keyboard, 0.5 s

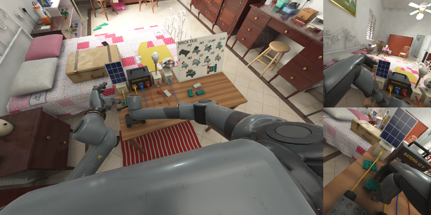R -206 679 403, -8 100 -4, -32 1 95, 38, tips 17 21 123, 26 76 124, 6 75 124, -13 40 67. L -227 414 315, 34 62 71, 77 25 -59, 96, tips 17 13 122, 29 -106 124, 6 -107 125, -18 -107 121. Camera 708, 0 86 50, 100 0 0

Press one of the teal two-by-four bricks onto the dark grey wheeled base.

R> f4 x6 thumb 0 -3 2 index 0 -2 0 middle 0 -3 1 ring 0 0 1
